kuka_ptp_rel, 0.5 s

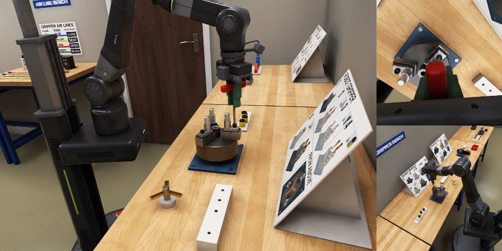R joints 21 35 72 0 72 128, 539 -254 200, 0 0 -100, 51 -86 0, 17. Torso joints 482. Base. Camera 459 -1055 495, -7 91 -41, 100 4 -8

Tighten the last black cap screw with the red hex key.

PTP_REL {A1 0.01, A2 -0.02, A3 0.05, A4 0.03, A5 -0.10, A6 36.25}
GRIP(0.0)
